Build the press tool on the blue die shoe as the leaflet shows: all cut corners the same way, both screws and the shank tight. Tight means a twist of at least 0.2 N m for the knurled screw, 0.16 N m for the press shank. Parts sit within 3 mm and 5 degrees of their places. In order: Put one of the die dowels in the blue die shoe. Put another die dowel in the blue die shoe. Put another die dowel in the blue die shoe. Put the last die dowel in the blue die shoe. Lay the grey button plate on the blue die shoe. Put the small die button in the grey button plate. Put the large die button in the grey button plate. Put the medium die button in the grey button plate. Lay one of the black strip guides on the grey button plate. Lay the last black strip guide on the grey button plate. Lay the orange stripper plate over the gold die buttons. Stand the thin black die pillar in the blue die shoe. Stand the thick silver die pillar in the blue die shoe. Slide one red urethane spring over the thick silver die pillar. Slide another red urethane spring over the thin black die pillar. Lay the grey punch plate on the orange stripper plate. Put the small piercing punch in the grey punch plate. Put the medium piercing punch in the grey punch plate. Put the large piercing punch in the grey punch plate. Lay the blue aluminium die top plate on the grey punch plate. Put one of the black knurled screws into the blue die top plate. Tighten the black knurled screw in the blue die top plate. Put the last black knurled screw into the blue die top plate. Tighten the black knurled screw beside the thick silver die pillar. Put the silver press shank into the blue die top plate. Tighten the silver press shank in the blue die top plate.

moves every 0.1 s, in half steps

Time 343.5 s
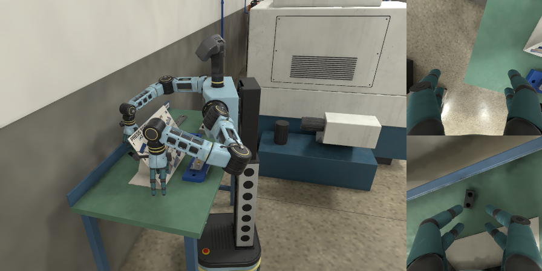C528 R393706605501600500557499582037t519473631i519527631m481527631r481473631e442634662 L455666468500600500498500600112t519566631i519434631m481434631r481566631e526640464

hold
R501508504
hold
hold
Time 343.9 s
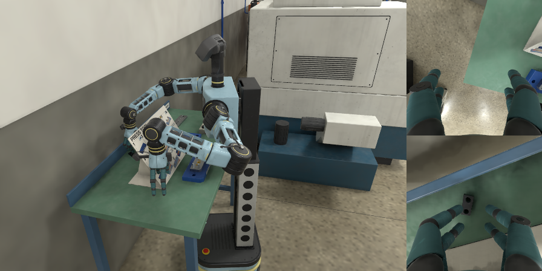C528 R393710606500600500558500582037t519473631i519527631m481527631r481473631e442636662 L455666468500600500498500600112t519566631i519434631m481434631r481566631e526640464

hold
R488510497
R476522491
R474532489500498500500
R482534493
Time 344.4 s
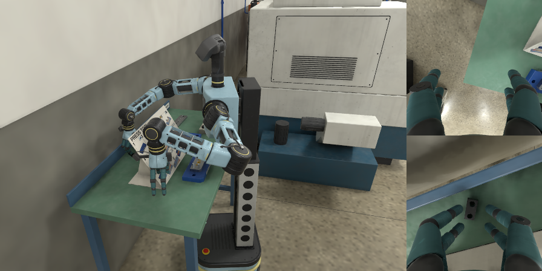C528 R390713605500600500558500582037t519473631i519527631m481527631r481473631e442638658 L455666468500600500498500600112t519566631i519434631m481434631r481566631e526640464

R493532498
R498526501
R501516502
hold
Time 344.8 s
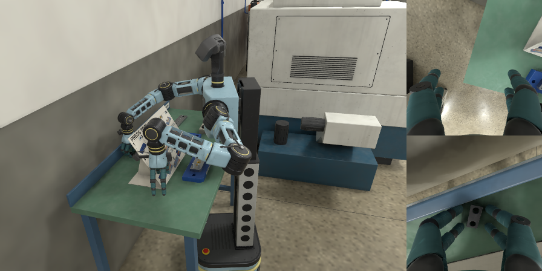C528 R389717604500600500557500582037t519473631i519527631m481527631r481473631e442641656 L455666468500600500498500600112t519566631i519434631m481434631r481566631e526640464

hold
hold
R502500503t500506500i500494500m500495500r500505500
Rt500511500i500489500m500489500r500511500
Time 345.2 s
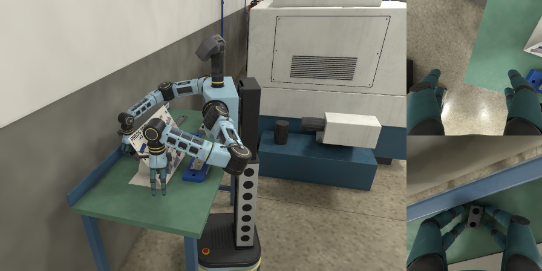C528 R389718604500600500557500582032t519476631i519525631m481525631r481475631e442641656 L455666468500600500498500600112t519566631i519434631m481434631r481566631e526640464

Rt500506500i500494500m500494500r500505500
Rt500504499i500492498m500493499r500507499
R501500502t500508497i500485495m500486496r500514496
Rt500511496i500481493m500482494r500518494
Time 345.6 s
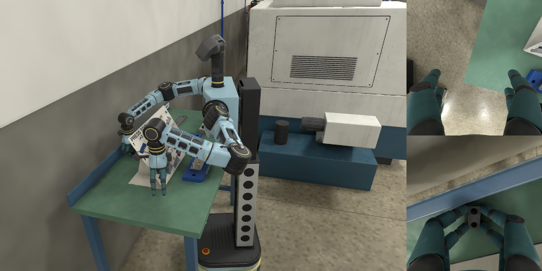C528 R389718604500600500557500582017t519483630i519517630m481517630r481483630e442641656 L455666468500600500498500600112t519566631i519434631m481434631r481566631e526640464

Ri500484494
Rm500486494
hold
R501488502
R504478502
R507462500
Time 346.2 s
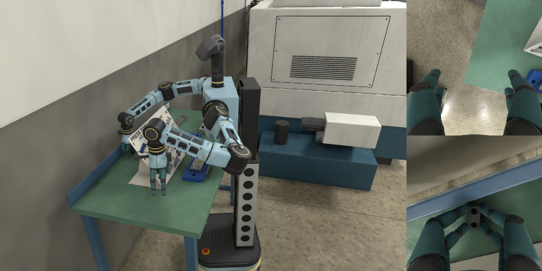C528 R389717604500600500557500582017t519483630i519516630m481516630r481483630e442641656 L455666468500600500498500600112t519566631i519434631m481434631r481566631e526640464

R512458499
R510464500
hold
hold
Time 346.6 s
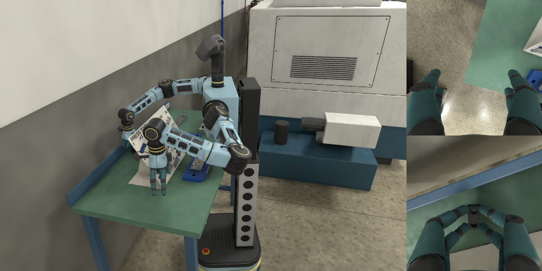C528 R390711604500600500557500582017t519483630i519516630m481516630r481483630e442638658 L455666468500600500498500600112t519566631i519434631m481434631r481566631e526640464

hold
hold
hold
R501462502
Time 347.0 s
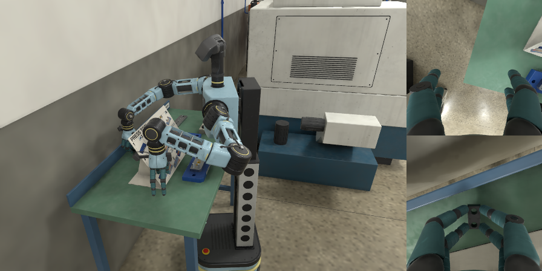C528 R390711604500600500557500582017t519483630i519516630m481516630r481483630e442638658 L455666468500600500498500600112t519566631i519434631m481434631r481566631e526640464

R501422502
R501384502
R504366502
R504356502e502432503
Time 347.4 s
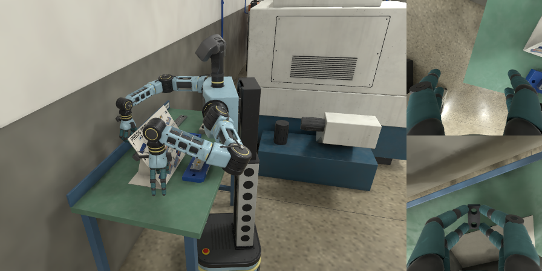C528 R390693604499600500557500582017t519483630i519516630m481516630r481483630e442631660 L455666468500600500498500600112t519566631i519434631m481434631r481566631e526640464

R504354502e504428495
R502352503
R504352502
R504352502
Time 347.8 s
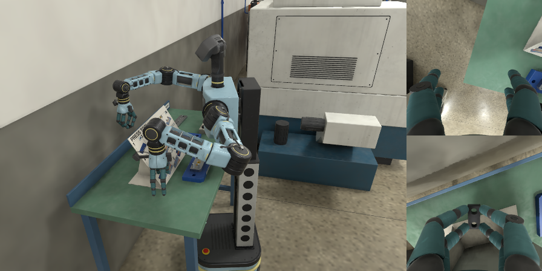C528 R390668604499600500557501582017t519483630i519516630m481516630r481483630e443619660 L455666468500600500498500600112t519566631i519434631m481434631r481566631e526640464

R503356500
R504372502
R504394502
R504432502
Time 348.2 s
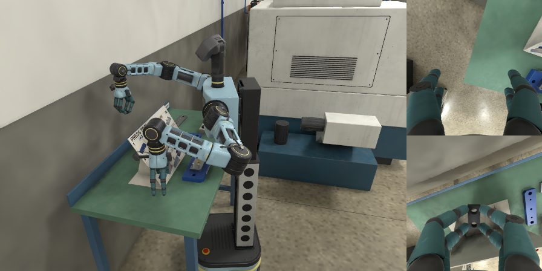C528 R390647604500600500557500582017t519483630i519516630m481516630r481483630e445610656 L455666468500600500498500600112t519566631i519434631m481434631r481566631e526640464

R502466503
hold
hold
hold
hold
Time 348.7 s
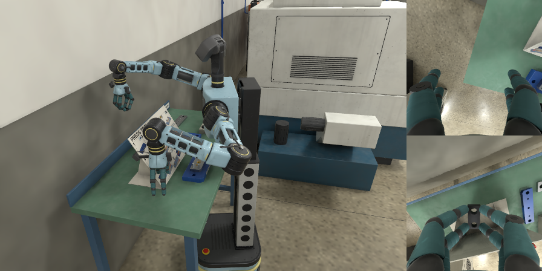C528 R390645604500600500557500582017t519483630i519516630m481516630r481483630e445608655 L455666468500600500498500600112t519566631i519434631m481434631r481566631e526640464

B498501501
B490504503
B479507506
B468511509
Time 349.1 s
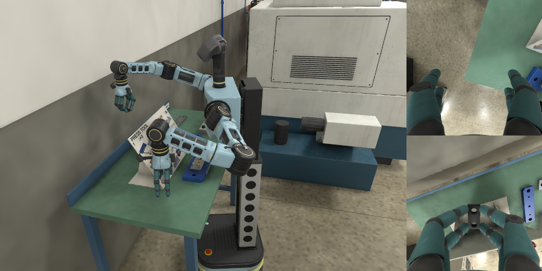C528 R394646601500600500556500583017t519483630i519516630m481516630r481483630e449608653 L461666465501600500497500600112t519566631i519434631m481434631r481566631e532640462

R514492499 B458515513
B449519515
B443521517
B438522518
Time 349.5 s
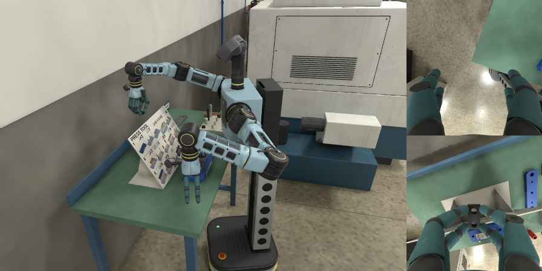C528 R413645589500600500553500585017t519483630i519516630m481516630r481483630e466608643 L486666456500600500493500600112t519566631i519434631m481434631r481566631e557640456

B435523520
B434523520
B436522520
B439521518
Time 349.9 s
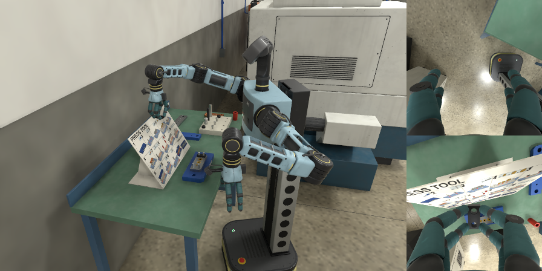C528 R444645572500600500547500588017t519483630i519516630m481516630r481483630e490608630 L525666444500600500487500599112t519566631i519434631m481434631r481566631e591640449

B444520517
B452518514
B461514512
B471510509
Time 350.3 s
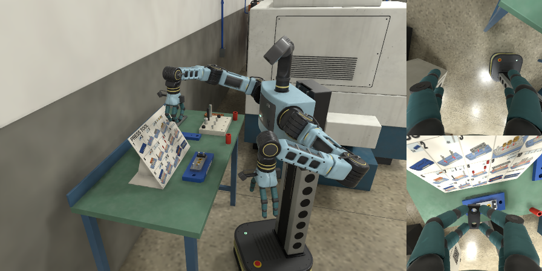C528 R464645563500600500544500590017t519483630i519516630m481516630r481483630e509608622 L549666438500600500483500599112t519566631i519434631m481434631r481566631e617640445

B481507506
hold
hold
hold
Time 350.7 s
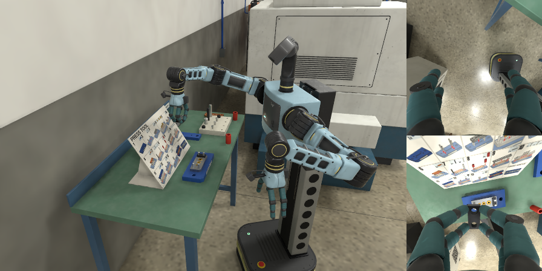C528 R467645561500600500543500590017t519483630i519516630m481516630r481483630e513608620 L554666437500600500482500598112t519566631i519434631m481434631r481566631e624640444

hold
hold
hold
hold
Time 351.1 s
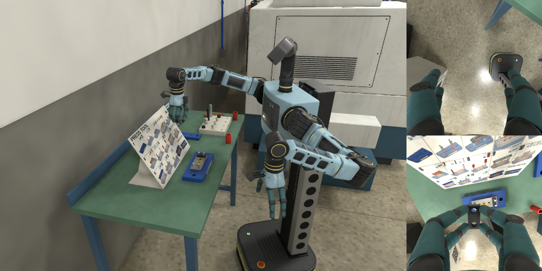C528 R467645561500600500543500590017t519483630i519516630m481516630r481483630e513608620 L553666437500600500482500598112t519566631i519434631m481434631r481566631e624640444

hold
hold
hold
hold
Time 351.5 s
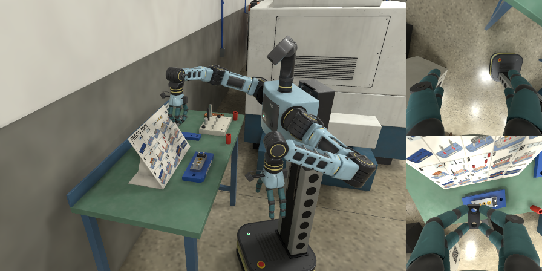C528 R466645561500600500543500590017t519483630i519516630m481516630r481483630e513608620 L553666437500600500482500598112t519566631i519434631m481434631r481566631e624640444

R507502502
R512526499500496500500
R521558494500494500500
R528588491500490500500
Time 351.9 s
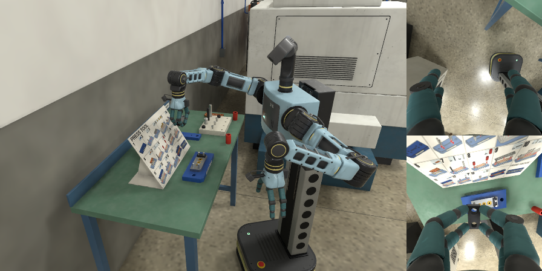C528 R468651560500600500541500591017t519483630i519516630m481516630r481483630e513610621 L553666437500600500482500598112t519566631i519434631m481434631r481566631e624640444

R536604488500488500500
R539614485499488498500
R539616485499488498500
R541616484499488498500
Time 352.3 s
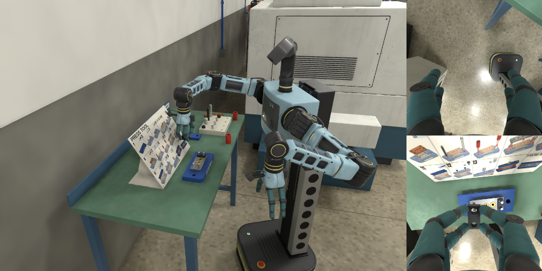C528 R474670558500600501535499594017t519483630i519516630m481516630r481483630e511617625 L553666437500600500482500598112t519566631i519434631m481434631r481566631e624640444

R540616487499486498500
R540616487497486500500
R540614487497486500500
R536600488498490501500
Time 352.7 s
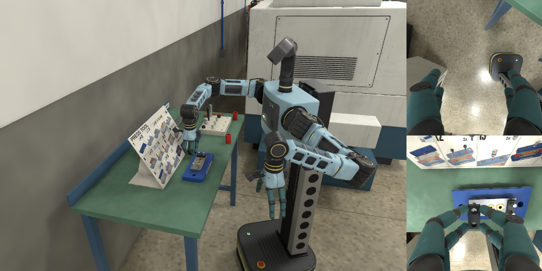C528 R481689555500600500527500596017t519483630i519516630m481516630r481483630e509626626 L553666437500600500482500598112t519566631i519434631m481434631r481566631e624640444

R530580490500492500500
R518548494
hold
R504506502i500486495r500516494
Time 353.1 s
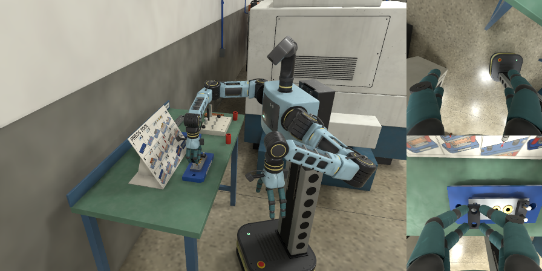C528 R484698553500600500525500597017t519483630i519516630m481516630r481483630e509630625 L553666437500600500482500598112t519566631i519434631m481434631r481566631e624640444

hold
hold
hold
R504500502
R508504504
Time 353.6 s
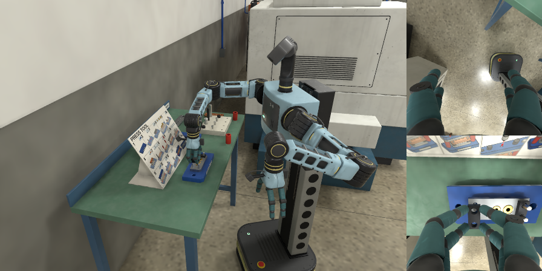C528 R484698553500600500525500597017t519483630i519516630m481516630r481483630e509631625 L553666437500600500482500598112t519566631i519434631m481434631r481566631e624640444

R511506504
R511508504497500500500
R508510504
R505512504
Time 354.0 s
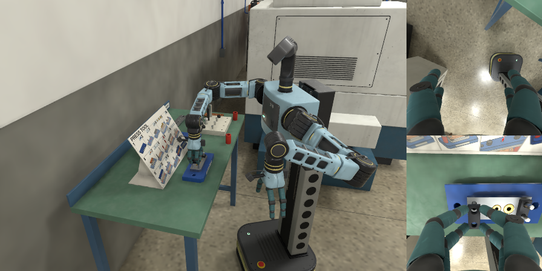C528 R485700554501600499525501597017t519483630i519516630m481516630r481483630e509631626 L553666437500600500482500598112t519566631i519434631m481434631r481566631e624640444

R502514503
R501514502
hold
hold
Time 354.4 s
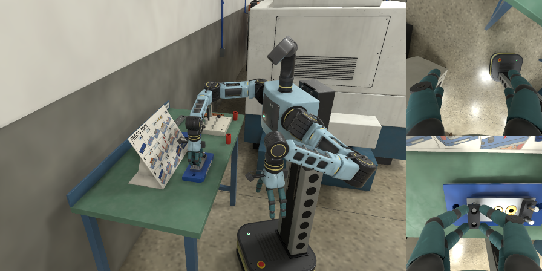C528 R485702554501600499525501597017t519483630i519516630m481516630r481483630e509632626 L553666437500600500482500598112t519566631i519434631m481434631r481566631e624640444

R502500503
R502500503
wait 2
R501518502
R502534503
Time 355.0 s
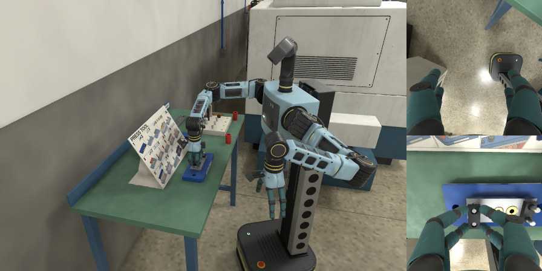C528 R485704554501600499525501597017t519483630i519516630m481516630r481483630e509633626 L553666437500600500482500598112t519566631i519434631m481434631r481566631e624640444

R502534503
hold
hold
hold
hold
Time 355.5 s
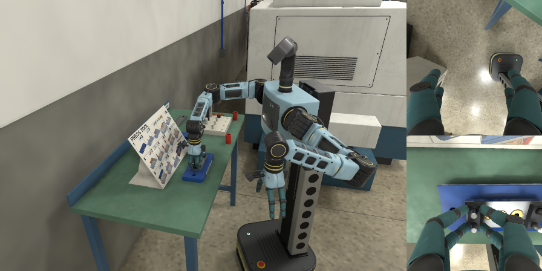C528 R485707554501600499525501597017t519483630i519516630m481516630r481483630e509635625 L553666437500600500482500598112t519566631i519434631m481434631r481566631e624640444

Rt500505499i500492498m500493498r500508497
R501496502t500501500i500501500m500501500r500501500
Rt500498500i500502500m500502500r500498500
R501490502t500496500i500504500m500504500r500496500
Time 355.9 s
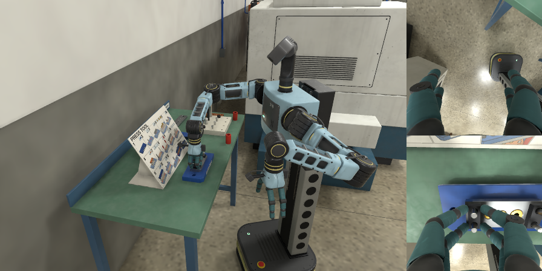C528 R485707554501600499525501597020t519482630i519519631m481518630r481482630e509635625 L553666437500600500482500598112t519566631i519434631m481434631r481566631e624640444

R502460503t500489500i500511500m500510500r500489500
R503430510t500477500i500523500m500523500r500477500
R507422545t500478500i500522500m500523500r500477500e502456546
R513434586t500485500i500516500m500517500r500483500
